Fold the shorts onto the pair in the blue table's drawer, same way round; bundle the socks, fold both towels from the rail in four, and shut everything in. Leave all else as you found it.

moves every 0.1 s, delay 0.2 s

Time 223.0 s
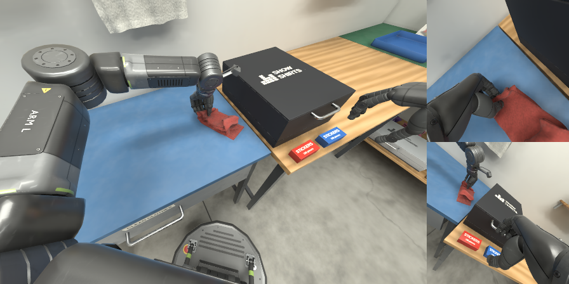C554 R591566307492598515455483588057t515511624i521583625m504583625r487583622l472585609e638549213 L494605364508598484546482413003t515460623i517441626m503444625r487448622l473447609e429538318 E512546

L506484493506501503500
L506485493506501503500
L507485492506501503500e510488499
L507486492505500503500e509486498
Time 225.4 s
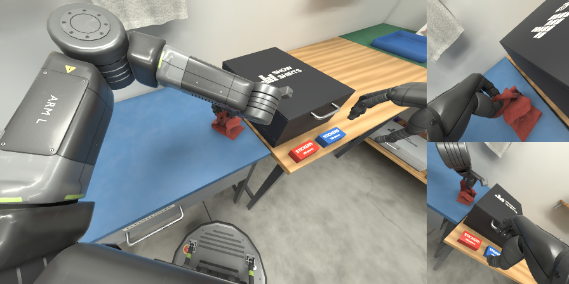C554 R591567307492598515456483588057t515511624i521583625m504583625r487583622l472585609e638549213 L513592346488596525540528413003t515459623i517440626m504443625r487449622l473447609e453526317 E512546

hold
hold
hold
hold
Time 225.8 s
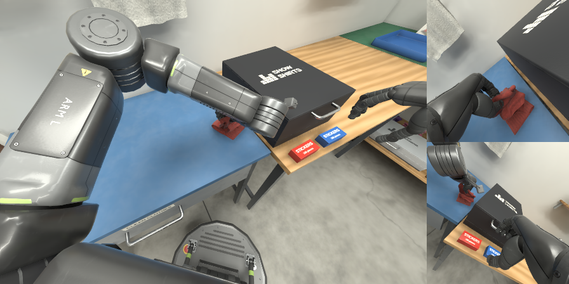C554 R591566307492598515456483588057t515511624i521583625m504583625r487583622l472585609e638549213 L515595344487595528539531413003t515459623i517440626m504443625r487449622l473447609e459528317 E512546

L503503496496500498500
L506506493492500496500
L505504495
L501501497498500498500
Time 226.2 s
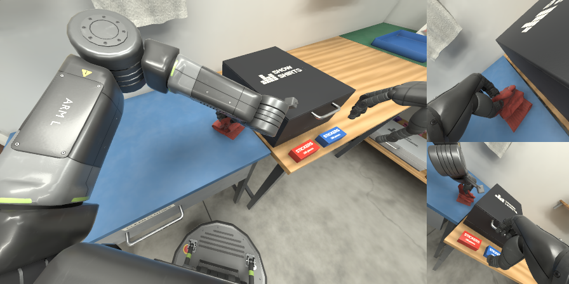C554 R591566307492598516455483588057t515511624i521583625m504583625r487583622l472585609e638549213 L516596343488596524540527412003t515459623i517440626m504444625r487449622l473447609e458528317 E512546

hold
L499499499500500500500
hold
hold
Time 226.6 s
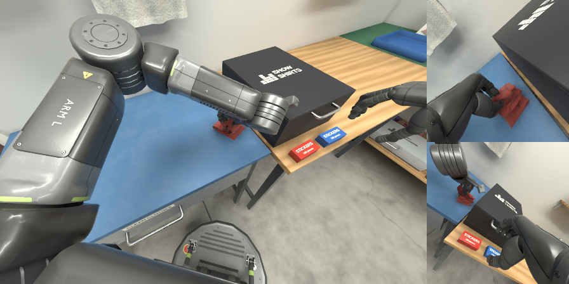C554 R591566307492598515456483588057t515511624i521583625m504583625r487583622l472585609e638549213 L517597341491597521541523411003t515459623i517440626m504444625r487449622l473447609e458530318 E512546

hold
L499499499499500499500
L500499498t503478490i503517494m501505497r500497500l499497501
L500499497498500499500t501497498i504504498m500496499r500489500l499490501
L500498497t499513501i503492499m500488500r500485500l499487500
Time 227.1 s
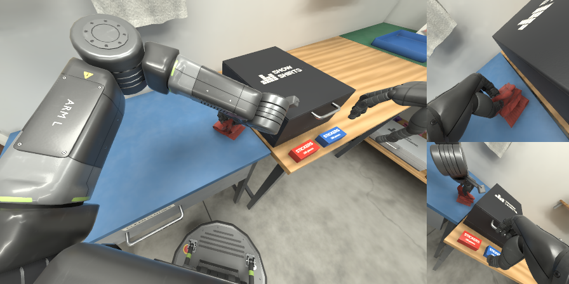C554 R591566307492598515456483588057t515511624i521583625m504583625r487583622l472585609e638549213 L518597341491598520540522411003t515459623i517440626m504444625r487449622l473447609e458530318 E512546

L500498498498500499500t499517501i502490499m500488500r501489500l500486499
L500499497t499518501i501489500m500490500r500491500l501490499
L500499497498500499500t500508501i500495500m500497500l501494500
L501499497i500499500l500497500
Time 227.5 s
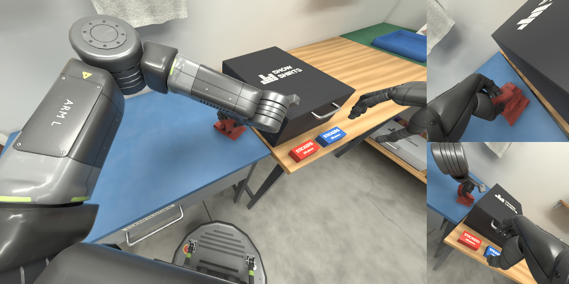C554 R591566307492598515456483588057t515511624i521583625m504583625r487583622l472585609e638549213 L518597341492598518541519411021t515469624i521434625m504433625r487435622l472434609e457530318 E512546

L500498498499500499500t500499500
L500497497498500499500t500502500i500498500m500497500r500496500l500496500
L499488496496500498500t500504500i500495500m500495500r500494500l500495500
L499479495494500497500
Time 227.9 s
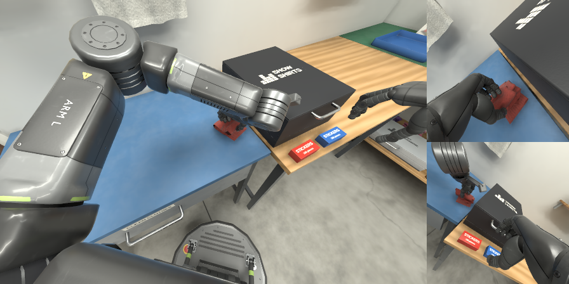C554 R591566307492598515456483588057t515511624i521583625m504583625r487583622l472585609e638549213 L519597340493599515541517410033t515477624i521430625m504430625r487430622l472428609e457530318 E512546

L499475495493500497500e490486497
L497475494493500497500t500502500i500498500m500498500r500498500l500498500
L487478495495501498500t500506500i500495500m500495500r500495500l500494500e482486497
L475483496497503499500m500495500e472481494
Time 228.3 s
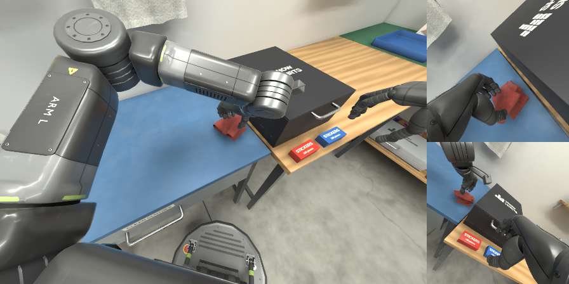C554 R591566307492598516456483588057t515511624i521583625m504583625r487583622l472585609e638549213 L519590338496600507541508409041t515481624i521425625m504425625r487424622l473423609e454527317 E512546

L470484497499503499500e467479492
L469485496499503499500
L470485496499503500500
L470484497499504500500
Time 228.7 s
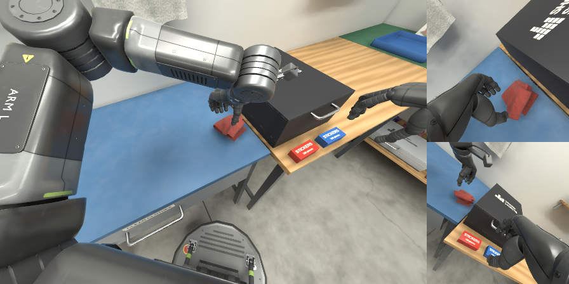C554 R591567307492598516456483588057t515511624i521583625m504583625r487583622l472585609e638549213 L511582336499600503538503408051t515486624i521420625m504420625r487420622l473417609e443520315 E512546

L470485497498504500500
L472486496498503500500
L481490497
L493496498500501500500
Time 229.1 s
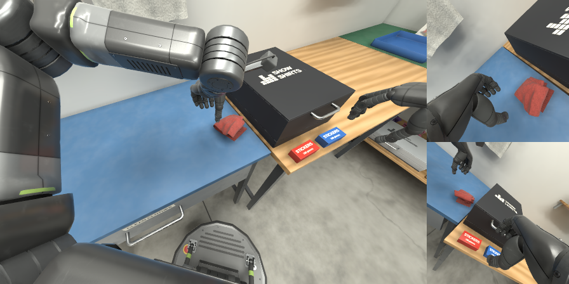C554 R591567307492598516456483588057t515511624i521583625m504583625r487583622l472585609e638549213 L500577335500600501534501406052t515487624i521420625m504420625r487419622l473417609e428518312 E512546

hold
hold
E501497
E512481
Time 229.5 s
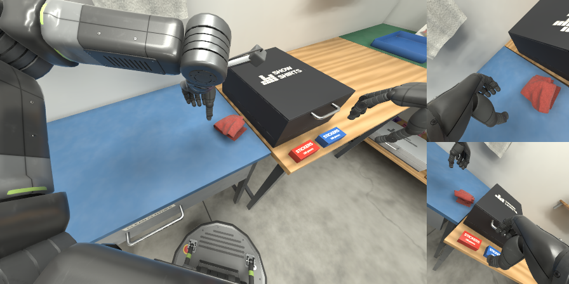C554 R592567307492598515456483588057t515511624i521583625m504583625r487583622l472585609e638549213 L494574334500600500531500405052t515487624i521420625m504420625r487419622l473417609e423517310 E512546

E532452
E554420
E569399
E572395
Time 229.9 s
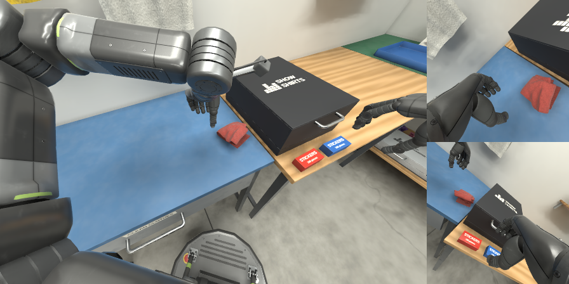C550 R595568302493598516460483590057t515511624i521583625m504583625r487583622l472585609e637551206 L499575333500600500527500404052t515487624i521420625m504420625r487419622l473417609e427519313 E515542

E560412
E538443
hold
hold
